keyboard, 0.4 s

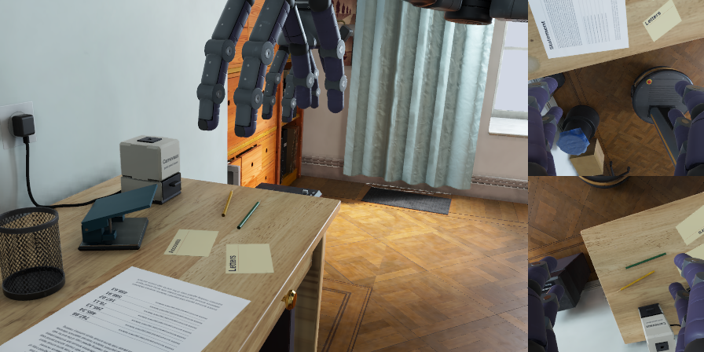R 78 150 959, 0 100 0, -58 0 -82, 151, tips 22 -87 176, 22 87 176, -22 87 176, -22 -87 176. L 18 82 523, 0 100 0, 58 0 82, 151, tips 22 88 176, 22 -88 176, -22 -88 176, -22 88 176. Camera 363, 1 29 96, 100 -2 0

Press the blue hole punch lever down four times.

L> a14 f1 w15 q2 x17 thumb 0 -12 0 index 0 12 0 middle 0 12 0 ring 0 -12 0
